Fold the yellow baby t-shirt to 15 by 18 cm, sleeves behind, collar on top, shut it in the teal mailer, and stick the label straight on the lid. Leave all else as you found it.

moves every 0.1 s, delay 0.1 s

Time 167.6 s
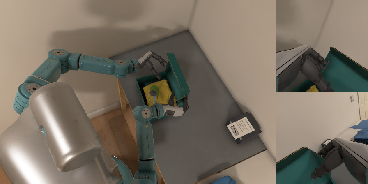C564 R555763367550542576584500445045t510495624i523557627m504554625e512767276 L534762413589542481479500402064t508523618i522441628m504448626e415738403

Rt498488496
R500500500t499492497 L499500502500501500500t500499501
R500500500500499500500 L498500504t501497502
R501500499499498501500 L497500506500502500500t501498501
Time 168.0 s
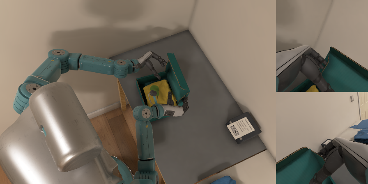C564 R555763367550542576584500445059t508481620i523557627m504554625e512767276 L534762413589542480478500402063t508522618i522441628m504448626e414738403

R501500499499498501500 L497499506500502501500t500503499
R501500499500498500500i500501500 L496499506500502501500i500502500
R501499498500498500500i500501500 L496499507500502501500t499501500
R501499497499497500500i500501500 L496499509501503500500t499503499
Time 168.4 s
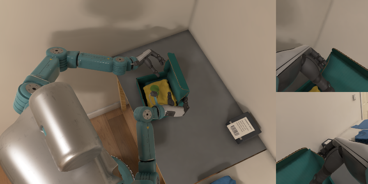C564 R556762367547543577585500448062t508479619i523557627m504554625e513767275 L532762415588543478476500403060t509520619i522442627m504448626e413736404

R501499497499496500500i500499500e508499493 L497499510501504501500t500502499i500502499
R502500497499496500500i500499500 L498500511500505501500
R503499497499495501500 L498500511500505501500i500501500
R503500497499494501500 L499499512501505501500i500501500
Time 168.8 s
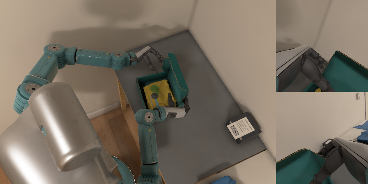C564 R556762365543544579588499452062t508479619i523557627m504554625e516767272 L531762419586544474470500404060t508522619i522444627m504448626e411732406

R503499497499494501500 L501499511501506502500
R503499496498494501500 L502499509500507502500
R503499496498493500500 L502499509500508502500i500501500
R503500495498492500500 L503500508501509502500
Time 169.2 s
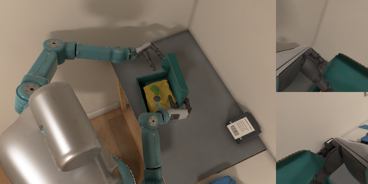C564 R557762364535546581592500460061t508479619i523557627m504553625e519767268 L531762423582546466462500408061t508523618i522445627m504448626e412726408

R502499495498492501500t500499499 L504499508501508502500
R502499495499492501500t499498499 L505499506501507502500t500500501
R502499496499493501500 L505498506501507501500
R502499497499494501500 L505499505501506501500t500502499
